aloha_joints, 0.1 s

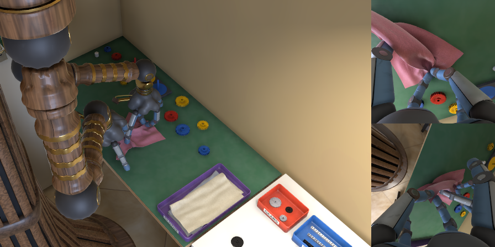R joints -81 -15 12 92 -5 -54 73, 297 143 871, 25 33 -91, 97 -6 24, 0, tips 0 -9 177, 115 0 177, -1 10 178, -123 0 175. L joints 46 -9 -40 78 -8 -73 -60, 444 235 799, -3 3 -100, -57 82 4, 0, tips 0 4 177, 116 0 176, 0 -15 177, -116 0 177. Torso joints 723. Base. Camera 21 -1018 2297, 29 59 -75, 91 -41 3
[0.811, -0.154, -0.695, 1.361, -0.140, -1.267, -1.045, 0.00, 0.000, 0.004, 0.177, 0.116, 0.000, 0.176, 0.000, -0.015, 0.177, -0.116, 0.000, 0.177, -1.408, -0.255, 0.211, 1.605, -0.084, -0.951, 1.270, 0.00, 0.000, -0.009, 0.177, 0.115, 0.000, 0.177, -0.001, 0.010, 0.178, -0.123, 0.000, 0.175, 0.723, 0.000, 0.000, 0.000]

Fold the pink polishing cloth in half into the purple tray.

[0.810, -0.159, -0.691, 1.378, -0.146, -1.281, -1.048, 0.00, 0.000, -0.007, 0.171, 0.115, 0.000, 0.177, 0.000, 0.001, 0.168, -0.115, 0.000, 0.177, -1.408, -0.255, 0.211, 1.604, -0.084, -0.950, 1.270, 0.00, 0.000, 0.000, 0.172, 0.115, 0.000, 0.177, 0.000, -0.004, 0.168, -0.129, 0.000, 0.170, 0.723, 0.000, 0.000, 0.000]
